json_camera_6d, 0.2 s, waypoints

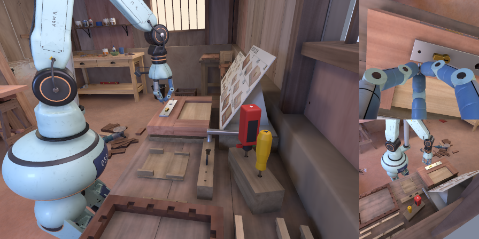R -73 -91 839, 6 90 42, 43 -41 81, 5, tips 0 -10 146, 9 6 146, -9 5 146. Base. Camera 417, -6 -91 -42
{"arm": {"position": [-0.073, -0.091, 0.839], "rotation": [-0.903, -0.137, 0.408, 0.427, -0.406, 0.808], "gripper": 0.005, "thumb": [0.000, -0.010, 0.146], "index": [0.009, 0.006, 0.146], "middle": [-0.009, 0.005, 0.146]}, "base": [0.000, 0.000, 0.000]}

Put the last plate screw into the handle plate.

{"arm": {"position": [-0.074, -0.071, 0.848], "rotation": [-0.903, -0.134, 0.407, 0.425, -0.406, 0.809], "gripper": 0.000, "thumb": [0.000, -0.005, 0.143], "index": [0.003, 0.002, 0.143], "middle": [-0.002, 0.001, 0.143]}, "base": [0.000, 0.000, 0.000]}
